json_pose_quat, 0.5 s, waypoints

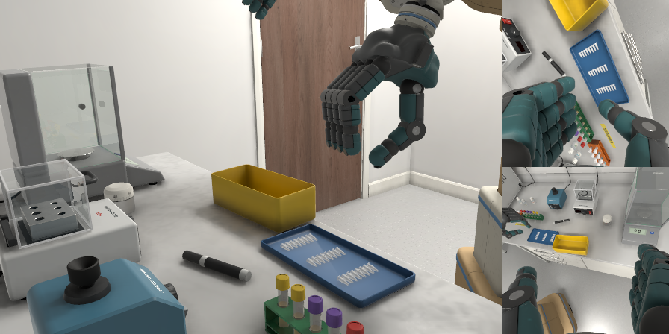R 674 -14 465, 24 63 -73, 84 -51 -16, 156, tips 0 -96 181, 43 93 184, 14 93 184, -14 93 184, -43 93 184. L 480 504 199, 40 23 -89, -86 -25 -45, 36, tips 0 36 181, 43 -27 184, 14 -27 184, -14 -27 184, -43 -27 184. Camera 503 1193 366, 21 -94 -28, -98 -20 -5
{"right": {"position": [0.674, -0.014, 0.465], "rotation": [0.241, -0.825, -0.432, -0.274], "gripper": 0.156, "thumb": [0.000, -0.096, 0.181], "index": [0.043, 0.093, 0.184], "middle": [0.014, 0.093, 0.184], "ring": [-0.014, 0.093, 0.184], "little": [-0.043, 0.093, 0.184]}, "left": {"position": [0.480, 0.504, 0.199], "rotation": [0.217, -0.786, 0.571, -0.097], "gripper": 0.036, "thumb": [0.000, 0.036, 0.181], "index": [0.043, -0.027, 0.184], "middle": [0.014, -0.027, 0.184], "ring": [-0.014, -0.027, 0.184], "little": [-0.043, -0.027, 0.184]}}

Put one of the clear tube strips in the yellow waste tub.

{"right": {"position": [0.673, -0.015, 0.465]}, "left": {"position": [0.504, 0.508, 0.163], "rotation": [0.185, -0.676, 0.711, -0.049], "gripper": 0.029, "thumb": [0.000, 0.030, 0.181], "index": [0.043, -0.026, 0.184], "middle": [0.014, -0.026, 0.184], "ring": [-0.014, -0.026, 0.184], "little": [-0.043, -0.026, 0.184]}}
